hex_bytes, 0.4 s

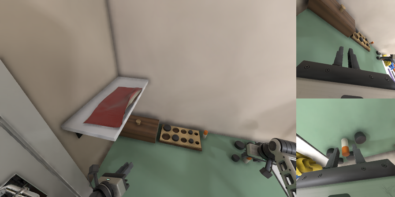R 509 566 302, 14 93 34, -93 0 38, 38. L -86 522 242, 45 37 81, 84 -49 -24, 15. Base. Head 0 34. Camera 614, 0 56 83, 100 0 0

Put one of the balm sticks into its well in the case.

7FD8028077FA7F1801B79800800800800800800DD5800800800800800
